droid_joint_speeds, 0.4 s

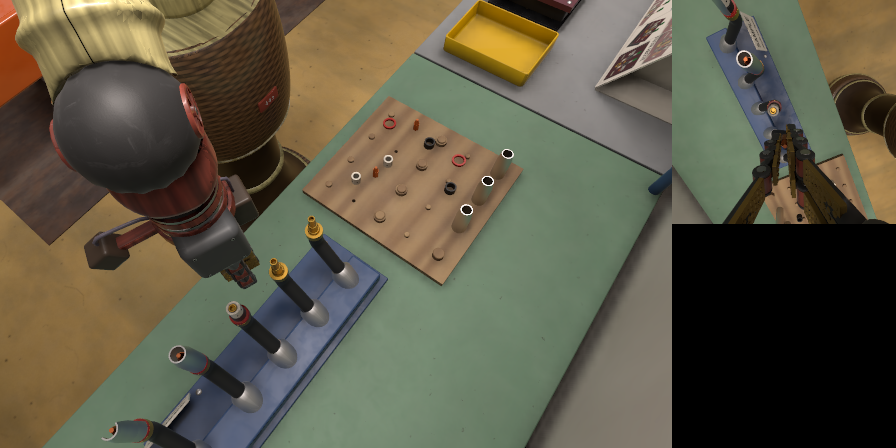R joints 37 16 28 85 1 52 -103, 505 -359 226, -1 1 -100, -91 41 1, 7. Torso joints 266. Camera 719 -423 711, -29 33 -90, 82 58 -5

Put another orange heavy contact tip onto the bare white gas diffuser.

[0.10, 0.13, -0.01, -0.12, 0.00, -0.01, -0.08, 1.00, 0.000]
